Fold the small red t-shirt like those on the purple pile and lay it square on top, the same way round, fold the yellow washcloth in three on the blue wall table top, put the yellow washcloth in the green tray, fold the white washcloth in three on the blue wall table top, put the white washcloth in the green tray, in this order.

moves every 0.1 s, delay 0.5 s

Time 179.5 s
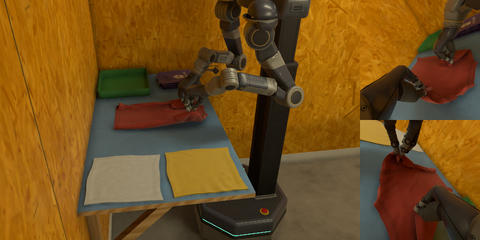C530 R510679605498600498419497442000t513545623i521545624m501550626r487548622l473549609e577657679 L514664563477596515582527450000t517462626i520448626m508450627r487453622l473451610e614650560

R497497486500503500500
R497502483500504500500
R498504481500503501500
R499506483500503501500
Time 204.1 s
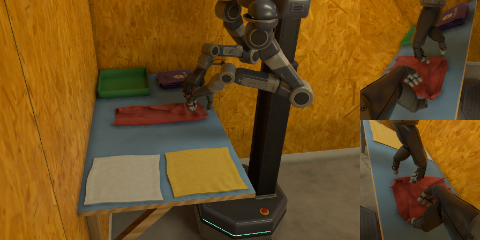C530 R520679613497600496434495425046t515516625i521577625m504577625r487578622l473580609e595649683 L525678584496600503585505448046t515484624i521423625m504422625r487422622l472421609e622644552

R501511500 L501510500
R500509500 L501508500
L501505500
R501501501
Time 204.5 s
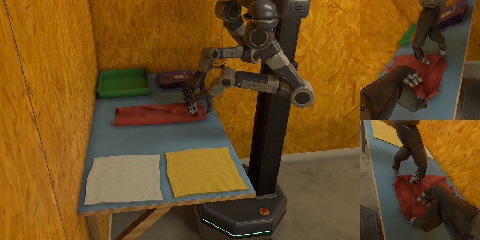C530 R520684613497600496434495425046t515516625i521577625m504577625r487578622l473580609e596648684 L525684584496600503585505448046t515484624i521423625m504422625r487422622l472421609e623643551

hold
hold
R500501500t500506500i500496500m500496500r500496500l500495500 Lt500495500i500504500m500504500r500505500l500505500
Ri500495500m500495500r500495500l500494500 Lm500505500l500506500
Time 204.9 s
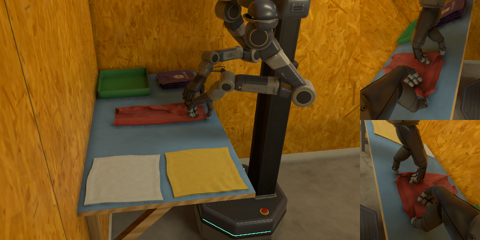C530 R520686613497600496434495425046t515516625i521577625m504577625r487578622l473580609e597647684 L525686584495600503585505448046t515484624i521423625m504422625r487422622l472421609e624642551

Rt500506500r500495500l500494500 Lt500495500i500504500m500505500r500506500l500506500
Rt500505500i500495500m500495500r500495500l500495500 Lt500496500i500504500m500505500r500506500l500505500
Rt500505500i500495500m500495500r500495500l500495500 Lt500496500i500504500m500505500r500506500l500506500
Rt500505500i500495500m500495500r500495500l500495500 Lt500496500i500504500m500505500r500506500l500505500
Rt500505500i500495500m500495500r500495500l500495500 L500501500t500496500i500504500m500505500r500506500l500505500
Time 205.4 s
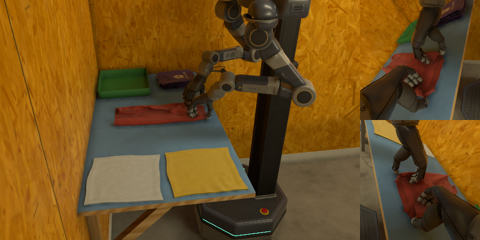C530 R520686613496600496434495425042t515519625i521576625m504576625r487576622l472577609e597647684 L525686584495600503585506448042t515482624i521424625m504424625r487425622l472423609e624642551

Rt500505500i500495500m500495500r500495500l500495500 Lt500496500i500504500m500505500r500506500l500505500
Rt500505500i500494500m500495500r500495500l500495500 Lt500496500i500505500m500505500r500506500l500505500
Rt500505500i500494500m500495500r500495500l500495500 Lt500496500i500505500m500505500r500506500l500505500
Rt500506500i500494500m500495500r500495500l500495500 Lt500495500i500505500m500505500r500506500l500505500
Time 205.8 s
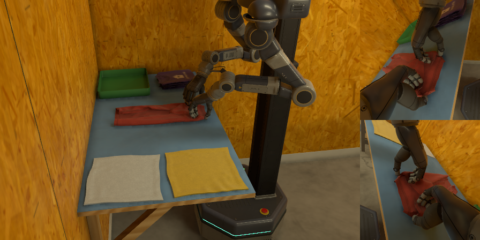C530 R520686613496600496434495425030t515526625i521570625m504570625r487568622l472569609e597647684 L525686584495600503585506448032t515476624i521429625m504430625r487433622l472432609e624642551

Rt500506500i500493500m500494500r500495500l500495500 Lt499495500i500505500m500505500r500506499l500505500
Rt500506499i500492499m500494499r500495500l500495500 Lt499495500i500506500m500506500r500506499l500505500
Rt500506499i500491499m500494499r500495500l500495500 Lt500495500i500506500m500506500r500506500l501505500
Rt499506500i500492499m500494500r500494500l500495500 Lt500495500i500507500m500506500r500505500l501505500
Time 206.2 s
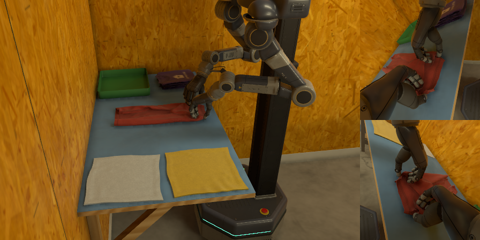C530 R520686613496600496434494425020t515531625i521566626m504566626r487563622l472564609e597647684 L525686584495600503585506448024t516472624i521433625m504434625r487440622l472437609e623642551

Ri500493499r500494500l501495500 Lt500495499i500507499m500506499r500505500l500505500
Rt500506500i499497499m500494500r501494500l501495500 Lt500494500i499508499m500507499l500505500
Rt500508499m500493499r501495500l500496500 Li499508499m500506499
Rt500509497i499494498m500496498r500498499l500498500 Lt500494499i500507499m500506499
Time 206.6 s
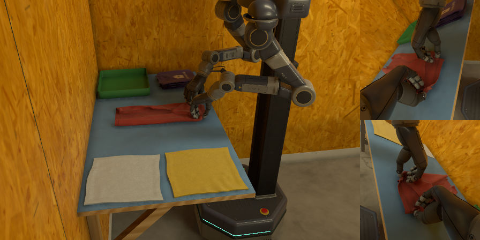C530 R520686613496600496434494425008t516537625i521559626m504560625r487556622l472557609e597647684 L525686584495600503585506448013t515466625i521438626m504440626r487447621l472444609e623642551

Rt502522491i499486495m500493496r500498499 Lt500491499i500508498m501502499
Rt503532484i499480492m500490494 Lt500490497m501503498
Rt504536481i498478491m500488494 Lt502478491i498513495m501507496
Ri496480491 Lt503467484i498519492m501511495
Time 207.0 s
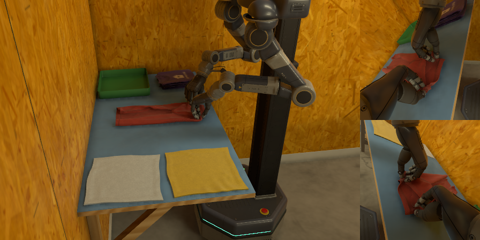C530 R520686613496600496434494425003t515539626i521556626m504557627r487550622l472551609e597647684 L525686584495600503585506448003t515462625i521444626m504445626r487452622l472450609e623642551

Ri493482492 Lt504465482i498521490m501512495
Ri496480491
hold
Rt504533483i493483492
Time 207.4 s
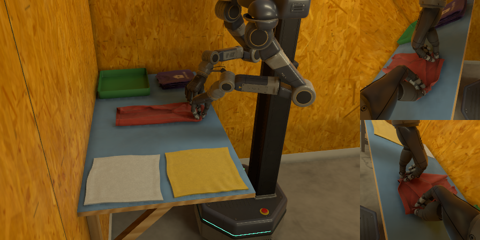C530 R520686613496600496434494425001t516540625i526554626m503557626r487548622l472550609e597647684 L525686584495600503585506448000t515460625i521445627m504446626r487452622l472451609e623642551

Ri494482492
Ri493483492
hold
Ri497481491
